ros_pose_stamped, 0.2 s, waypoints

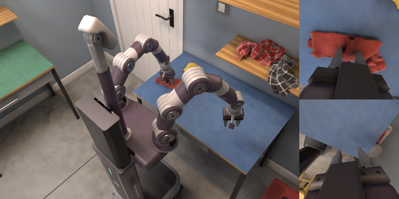R 378 -362 952, 14 1 -99, 63 -78 8, 50. L 511 197 783, 13 -8 -99, 25 -96 11, 42. Base. Camera -384 -659 2066, 41 51 -76, 70 -71 -9
right_pose: {position: {x: 0.3780, y: -0.3619, z: 0.9521}, orientation: {x: 0.940, y: 0.334, z: 0.066, w: 0.020}}
right_gripper: {position: 0.0496}
left_pose: {position: {x: 0.5114, y: 0.1973, z: 0.7829}, orientation: {x: 0.989, y: 0.129, z: 0.058, w: 0.047}}
left_gripper: {position: 0.0416}
base: {forward: 0.0000, left: 0.0000, turn_left: 0.000}

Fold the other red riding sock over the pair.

right_pose: {position: {x: 0.3782, y: -0.3619, z: 0.9518}, orientation: {x: 0.940, y: 0.334, z: 0.066, w: 0.020}}
left_pose: {position: {x: 0.5128, y: 0.1931, z: 0.7809}, orientation: {x: 0.989, y: 0.129, z: 0.058, w: 0.047}}
left_gripper: {position: 0.0294}
base: {forward: 0.0010, left: 0.0002, turn_left: 0.000}
